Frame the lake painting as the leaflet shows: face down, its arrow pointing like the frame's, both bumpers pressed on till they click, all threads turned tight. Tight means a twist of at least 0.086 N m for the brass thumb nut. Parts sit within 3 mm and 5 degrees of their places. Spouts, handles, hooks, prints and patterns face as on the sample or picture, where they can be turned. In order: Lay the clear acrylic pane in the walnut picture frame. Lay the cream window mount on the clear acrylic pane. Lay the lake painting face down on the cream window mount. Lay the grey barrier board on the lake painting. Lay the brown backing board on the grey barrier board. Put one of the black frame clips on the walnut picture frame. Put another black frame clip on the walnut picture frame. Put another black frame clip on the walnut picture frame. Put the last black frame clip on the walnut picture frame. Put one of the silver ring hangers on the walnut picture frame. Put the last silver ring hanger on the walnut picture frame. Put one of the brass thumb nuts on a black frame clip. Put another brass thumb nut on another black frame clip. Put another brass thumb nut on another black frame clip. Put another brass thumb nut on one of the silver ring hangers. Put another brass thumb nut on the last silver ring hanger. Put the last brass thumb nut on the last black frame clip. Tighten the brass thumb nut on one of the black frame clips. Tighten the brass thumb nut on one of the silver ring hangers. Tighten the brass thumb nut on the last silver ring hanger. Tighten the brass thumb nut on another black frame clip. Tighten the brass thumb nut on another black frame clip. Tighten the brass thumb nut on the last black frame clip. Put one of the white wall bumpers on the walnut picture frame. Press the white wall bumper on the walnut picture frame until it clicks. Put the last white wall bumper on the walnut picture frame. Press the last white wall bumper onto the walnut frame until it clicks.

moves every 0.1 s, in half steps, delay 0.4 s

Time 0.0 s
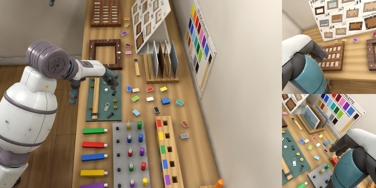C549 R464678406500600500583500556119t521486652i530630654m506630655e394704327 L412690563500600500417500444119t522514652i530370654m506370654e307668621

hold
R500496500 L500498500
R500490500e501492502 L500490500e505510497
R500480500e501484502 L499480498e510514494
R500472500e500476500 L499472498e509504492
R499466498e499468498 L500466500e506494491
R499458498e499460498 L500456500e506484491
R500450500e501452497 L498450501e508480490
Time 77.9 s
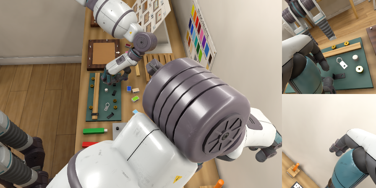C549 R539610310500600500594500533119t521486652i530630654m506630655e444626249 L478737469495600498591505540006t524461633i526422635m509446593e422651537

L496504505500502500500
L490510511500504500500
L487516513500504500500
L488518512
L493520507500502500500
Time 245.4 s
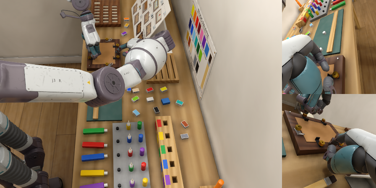C549 R497742516483598513425478563000t544596617i541641648m507550580e474670403 L446735513501600499443501582006t524461633i526423635m509446592e345621570

Ri497468508
hold
R506536494i496468508
Ri496467508
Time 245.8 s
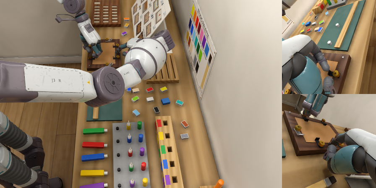C549 R496742516483598513425478563000t544596617i541639648m507550580e474670403 L446736514501600499426502567006t524461633i527423636m509446592e342620570

hold
Ri496467507
Ri496466507 L505504504
L506504506
hold
Ri496466507
hold
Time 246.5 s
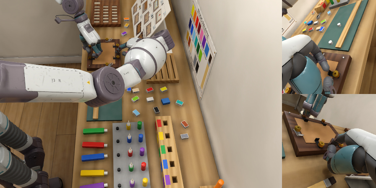C549 R496742516483598514425478563000t544596617i540638649m507550580e473670403 L446736514501600499426502567006t524461633i527423636m509446592e341620570

hold
L503504501501516502500t500502501i500498500
L501504497501536502500
Ri496465507 L500504493500554500500t500502500
L499504491500564500500
L498504489500568500500e551516499
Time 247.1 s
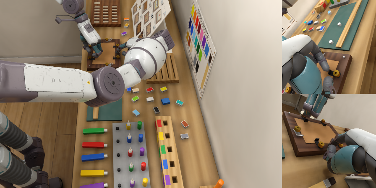C549 R496742516483598514425478563000t544596617i540637649m507550580e473670403 L446736514501600499427502568006t524461633i527423636m509446592e342620570

L498504489499566503500e556514499
L500510493499552503500e548516498
L501516497499534503500
L501518502501516502500
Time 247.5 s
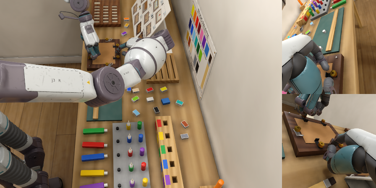C549 R496742516483598513425478563000t544596617i540637649m507550580e473670404 L445736512502600499461502592009t524463633i526421636m509446592e350623570

L506514506
L510510513
R509538492 L516506518
L508504516
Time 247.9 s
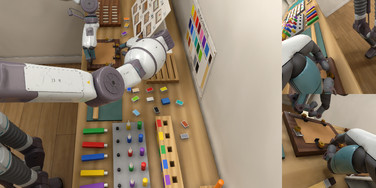C549 R496742516482597514425478563000t544596617i540637649m507550580e474670403 L444738510501600498494502600009t524463633i526421636m509446592e357626569

L495504510
L484502508
L479504508i500503499
L481504512i500504498
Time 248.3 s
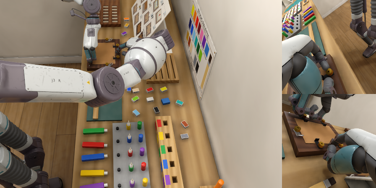C549 R496742516483598513425478563000t544596617i540637649m507550580e474670403 L446740513501600499494501600010t524463633i526420636m509446592e358627569

Ri496466508 L486504508i500506497
L498504485
L507504463i501506497
L512502467i500502499
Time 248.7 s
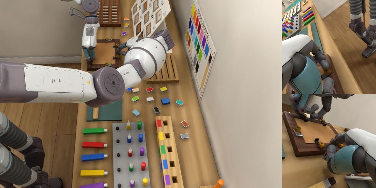C549 R496742516483598513425478563000t544596617i540637649m507550580e474670403 L442739513501600499494501600011t524463633i526417637m509446592e355626569

L515502486i500499501
Ri496467507 L518502498
L522502501i500498501
L522504498t498496499
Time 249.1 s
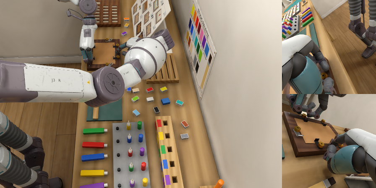C549 R496742516483598513425478563000t544596617i541637650m507550580e474670403 L441740509501600499494501600008t524463633i527423634m509446592e356627569

L522504501
Ri495468506 L513504518t498495498
L506502536t499495498
L497502533t500498499
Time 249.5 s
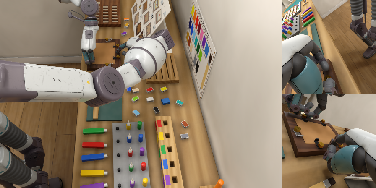C549 R496741516483598513425478563000t544596617i540636650m507550580e474670403 L444739508501600499494501600012t526466634i526421635m509446592e358627569

Ri496466506 L489504516t500501500
L485504507t501502501i500501500
L481504507
L481506512i500504499
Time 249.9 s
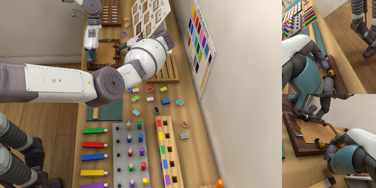C549 R496742516483598513425478563000t544596617i540637649m507550580e474670403 L446739513501600499494501600008t523461632i526421635m509446592e358627569

L485506509
Ri496466507 L494506487i501507498
L506506464i501507498e516500499
Ri496466507 L513506468i500502499
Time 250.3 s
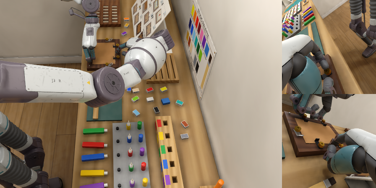C549 R496742516483598513425478563000t544596617i540637649m507550580e474670403 L442739513501600499494501600011t524463633i526417636m509446592e355626569

L518502487i500499500
R509538492 L518502498i500498501
L519502500
L521504499t498496499
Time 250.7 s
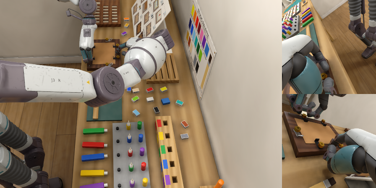C549 R496742516483598513425478563000t544596617i540636649m507550580e473670404 L441740509501600499494501600008t524463633i526423635m509446592e356626569

L522504501t497496499
L516504518t497495498
L508504535t498495498
L498504532t500498499
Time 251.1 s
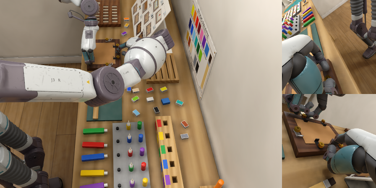C549 R496741516483598513425478563000t544596617i540636650m507550580e474670403 L444739508501600499494501600012t526466634i526421635m509446592e359627569

L489504516t501501501
L484504508
L479504508
Ri496465507 L481504512i500504498
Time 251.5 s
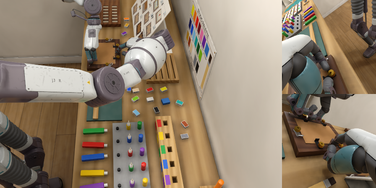C549 R496742516483598513425478563000t544596617i540637649m507550580e474670403 L446740513501600499494501600007t523461632i526421636m509446592e359627569

L486504511i500505498
L496506486i501507497
L507504463i501508497
L513504468i500503499
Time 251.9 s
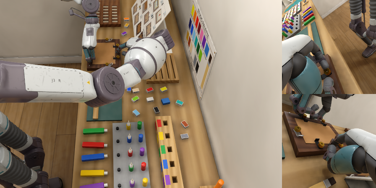C549 R496742516483598513425478563000t544596617i540637649m507550580e473670403 L442739513501600499494501600011t524462633i526417637m509446592e355626569

L516502488i500499501
L518502498t500499499
L521504499i500498501
L522504498t498497498
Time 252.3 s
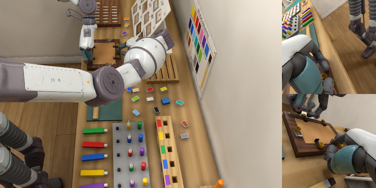C549 R496742516483598513425478563000t544596617i540636650m507550580e474670403 L441740509501600499494501600008t524463634i526423634m509446592e356627569

L519504500t498496498
L507504507t497495498
Ri496466507 L494504518
L493502516
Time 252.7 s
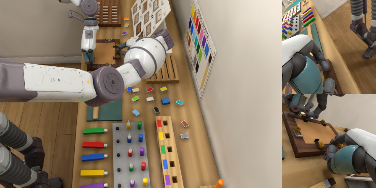C549 R496741516483598513425478563000t544596617i540636650m507550580e474670403 L444740508501600499494501600011t526465634i526422635m509446592e358627569

Lt501499500
Lt501501501
Lt501502501
L505504504
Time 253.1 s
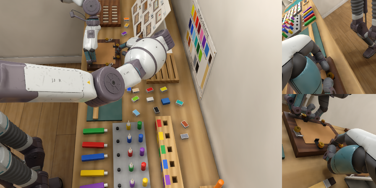C549 R496742516483598513425478563000t544596617i540636650m507550580e474670403 L444740510501600499494501600008t523461632i526421635m509446592e358627569

L510504513
L517504520
L509504518499500503500
Ri496466506 L495504510
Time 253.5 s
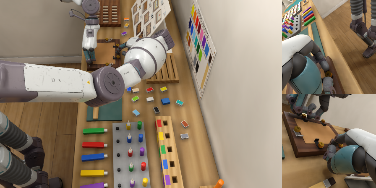C549 R496742516483598513425478563000t544596617i540636650m507550580e474670403 L444740511501600499494501600008t524462633i526421635m509446592e358627569

L484504508
L479504508i500503499
L479504511
L485504509i500506498
